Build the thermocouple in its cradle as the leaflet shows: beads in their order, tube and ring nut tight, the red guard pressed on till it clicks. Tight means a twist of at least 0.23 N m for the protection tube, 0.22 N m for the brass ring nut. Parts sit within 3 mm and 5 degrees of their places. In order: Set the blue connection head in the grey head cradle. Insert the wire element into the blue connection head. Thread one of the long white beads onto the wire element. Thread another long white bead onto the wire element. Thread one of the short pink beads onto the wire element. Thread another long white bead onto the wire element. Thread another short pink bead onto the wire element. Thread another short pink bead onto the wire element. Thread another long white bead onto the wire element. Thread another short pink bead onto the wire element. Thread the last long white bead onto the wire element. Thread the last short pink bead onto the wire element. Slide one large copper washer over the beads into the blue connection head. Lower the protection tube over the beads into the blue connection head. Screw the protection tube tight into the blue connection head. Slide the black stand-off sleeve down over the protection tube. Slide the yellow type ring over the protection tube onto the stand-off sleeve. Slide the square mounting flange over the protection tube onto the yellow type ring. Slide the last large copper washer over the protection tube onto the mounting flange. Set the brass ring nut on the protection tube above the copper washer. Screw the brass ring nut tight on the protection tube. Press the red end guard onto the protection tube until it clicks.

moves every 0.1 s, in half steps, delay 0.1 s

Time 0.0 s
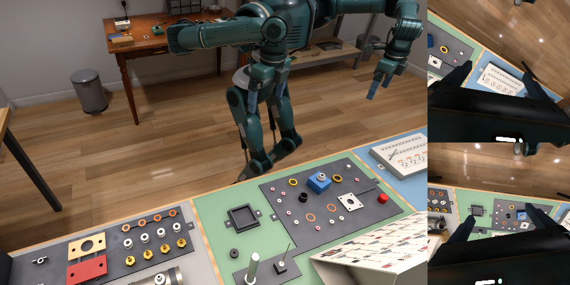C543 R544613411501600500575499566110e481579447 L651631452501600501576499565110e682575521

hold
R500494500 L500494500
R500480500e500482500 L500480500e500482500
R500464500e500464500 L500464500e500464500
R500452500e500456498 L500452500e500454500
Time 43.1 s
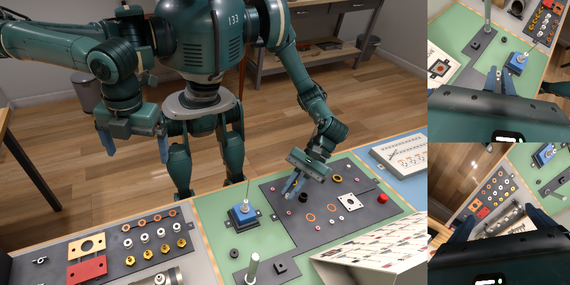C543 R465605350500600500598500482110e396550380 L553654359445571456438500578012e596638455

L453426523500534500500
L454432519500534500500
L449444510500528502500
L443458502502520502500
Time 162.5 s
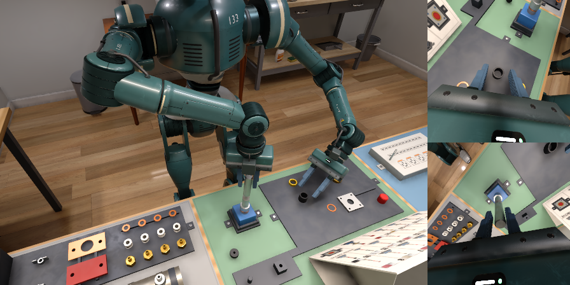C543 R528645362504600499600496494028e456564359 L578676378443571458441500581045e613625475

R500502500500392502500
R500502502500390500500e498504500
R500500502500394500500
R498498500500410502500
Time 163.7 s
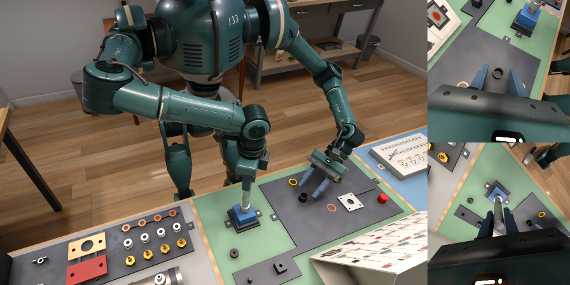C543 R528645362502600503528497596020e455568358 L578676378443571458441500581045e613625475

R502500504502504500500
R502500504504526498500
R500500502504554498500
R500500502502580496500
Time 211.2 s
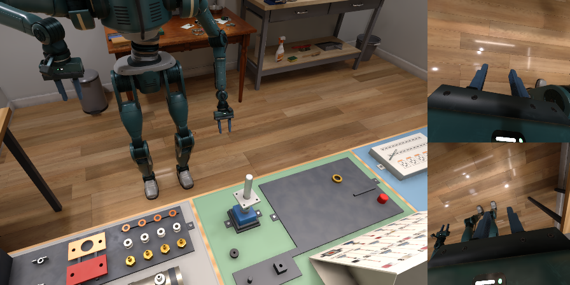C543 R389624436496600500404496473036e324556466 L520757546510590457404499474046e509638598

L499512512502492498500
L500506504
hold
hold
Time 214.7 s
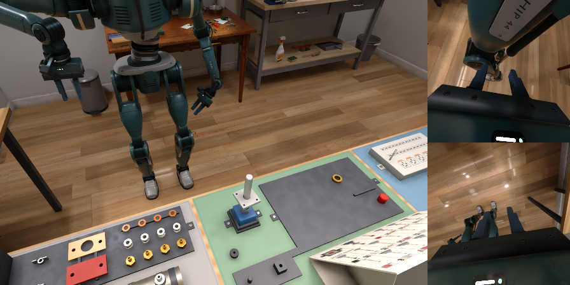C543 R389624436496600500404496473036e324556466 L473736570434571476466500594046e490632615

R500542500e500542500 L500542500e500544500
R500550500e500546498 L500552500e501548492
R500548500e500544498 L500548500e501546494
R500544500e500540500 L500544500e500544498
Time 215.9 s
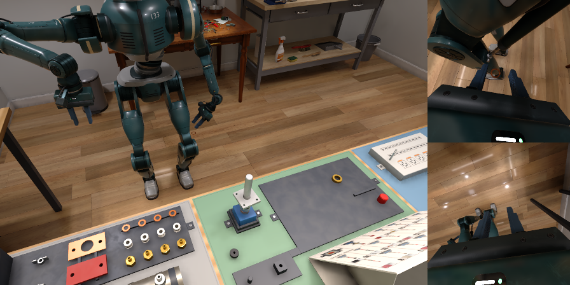C543 R389651436496600500404496473036e324582466 L473762570434571476466500594046e490658614

hold
hold
hold
hold
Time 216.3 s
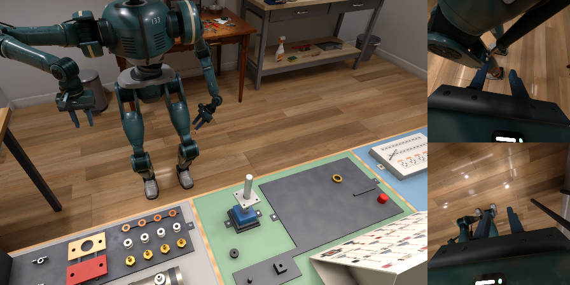C543 R389653436496600500404496473036e324585466 L473764570434571476466500594046e490660615

L500502500500500502494
L496510498499500506500
L492518495497500512500
L489524495494500517500
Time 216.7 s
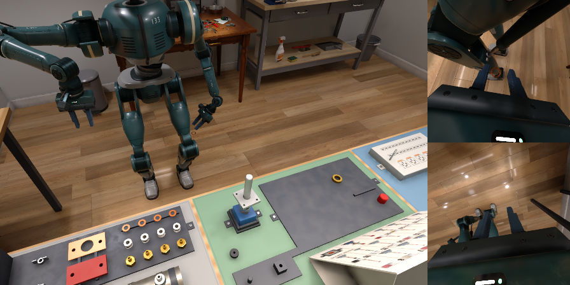C543 R389653436496600500404496473036e324585466 L473765570432569476466500594040e490661614

L489528495492500521496
L491526495494500515500
L494520495497500508500
L498516500
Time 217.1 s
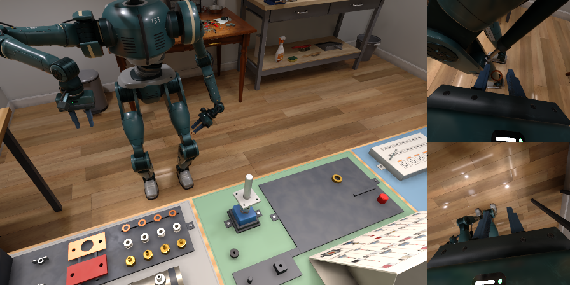C543 R389653436496600500404496473036e324585466 L471770569424559472466500594036e491669604

L500514500
L500508500
L500504500
hold
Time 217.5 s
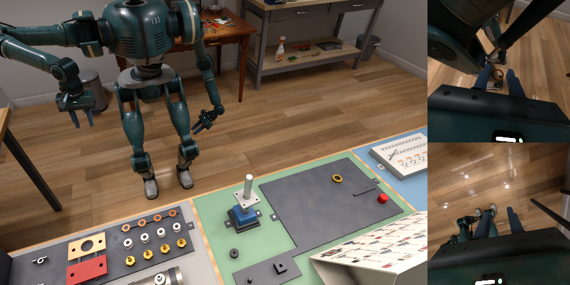C543 R389653436496600500404496473036e324585466 L470773568423557472466500594036e492671600

hold
hold
L498500500
hold
hold
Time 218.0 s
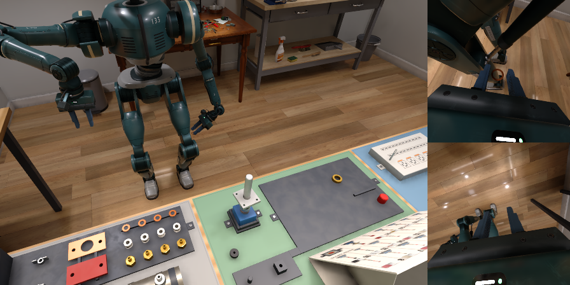C543 R389653436496600500404496473036e324585466 L470773568423558472466500594036e492671600

hold
hold
hold
L500500502
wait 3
L500502500
R500502500
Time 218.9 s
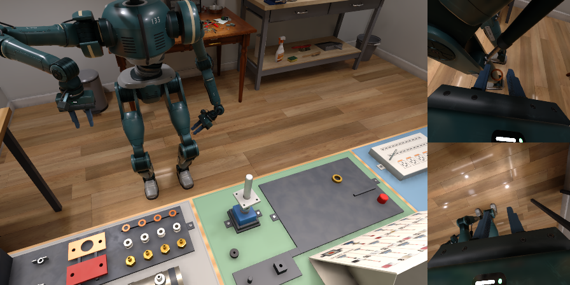C543 R389653436496600500404496473036e324585466 L470773569423558472466500594036e492671600

L500502500
R500502500 L500502500
hold
hold
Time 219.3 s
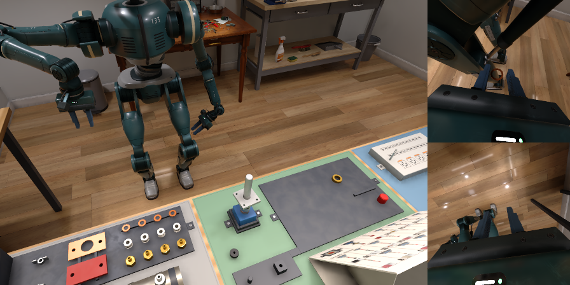C543 R389653436496600500404496473036e324585466 L470774569423558472466500594036e492672599

L500500500500500500485
hold
hold
hold
hold
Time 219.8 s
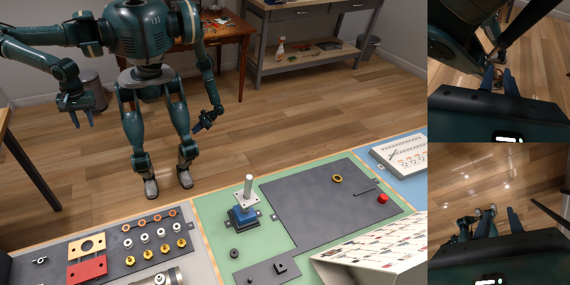C543 R389653436496600500404496473036e324585466 L470774569423558472466500594021e492672599

hold
R500484500 L510484501
R500462500 L520464502
R500436500 L528452501
R500416502 L535446496500500502523
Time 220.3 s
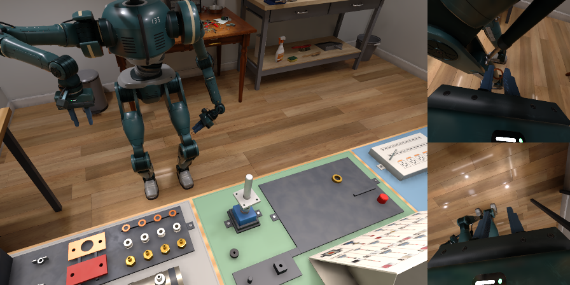C543 R389650436496600500404496473036e323584466 L472770569423558472466500594021e493669603

R500406502 L542446483
R502402500 L552448470e526482519
R502400500e511464511 L563448455e531488508
R500402500e513460511 L570446445
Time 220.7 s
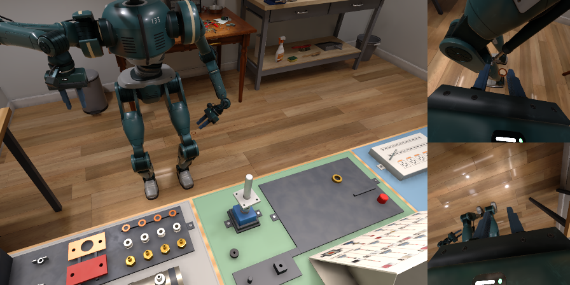C543 R389630436496600500404496473036e324579469 L482759565423558472466500594042e498663610

R500406500 L575446442
R500412500 L577444440498500500500
R500432500 L575444440
R500454502 L575444440
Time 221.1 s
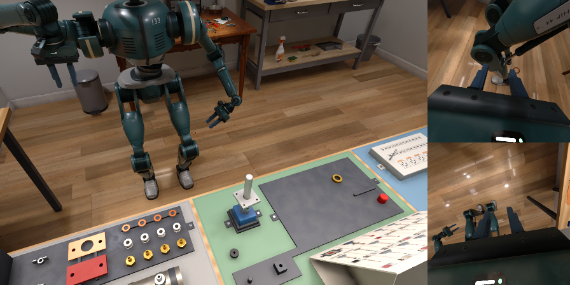C543 R389610436496600499404496472036e326571470 L498747553423558472466500594044e507661608

R500478500 L573444442
L573442442
L571440440
L569438437e542496462
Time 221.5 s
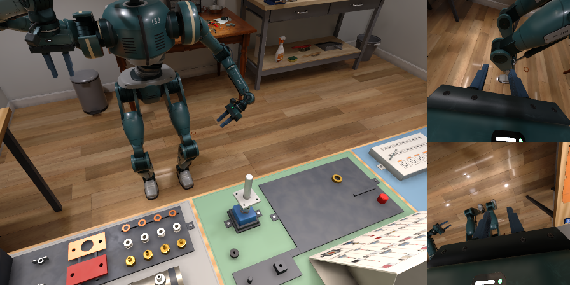C543 R389603436496600499404496472036e328569471 L514735541423558472466500594044e518659603

R500500500 L565438439e539496460
L563436439500498500500
L562434434500490500500
L560434432502482498500
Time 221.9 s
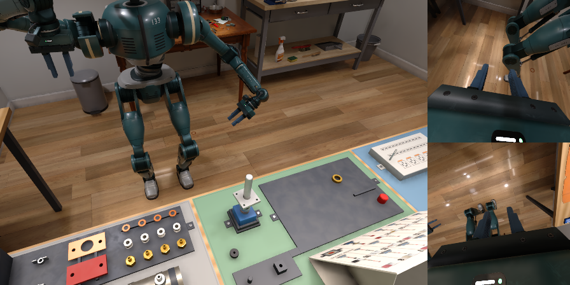C543 R389603436496600500404496472036e328569471 L528721527423558472466500594044e528657594

L558430432502478496500
L556428432502478496500
L552430431502480498500
L552428431500480498500
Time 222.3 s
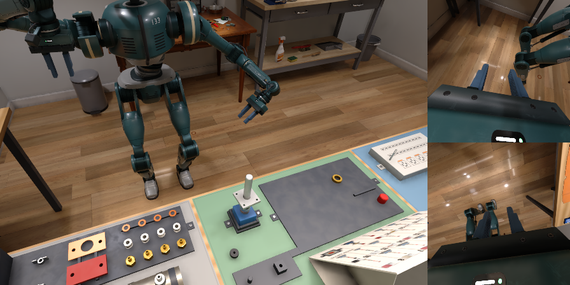C543 R389603436496600499404496472036e328569471 L541707512429560463453499588044e534654589

L550428431500478496500
L548424431502478496500e524486464
L548424431502480496500
L550426431502480496500
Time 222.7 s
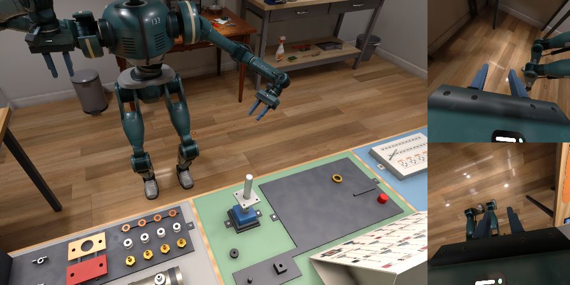C543 R389603436496600499404496472036e328569471 L552691497437562453439499580044e540650581

L550426431500478496500
L550426433500478498500
L550426433502480498500
L548428435502480496500
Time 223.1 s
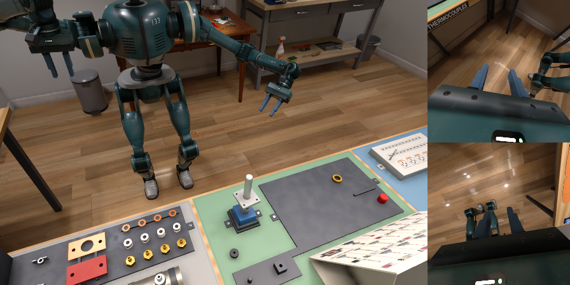C543 R389603436496600499404496472036e328569471 L563675482447565445428499569044e546645571

L540438444500482496500
L533452455500486498500
L521470470500490498500
L512482483
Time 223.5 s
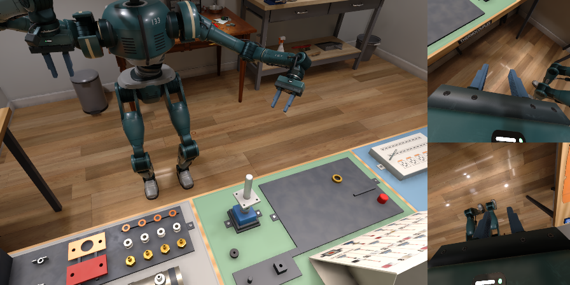C543 R389603436496600499404496472036e328569471 L572661469455567440420500560044e550639559

L505492494500498500500
L502496498
hold
hold
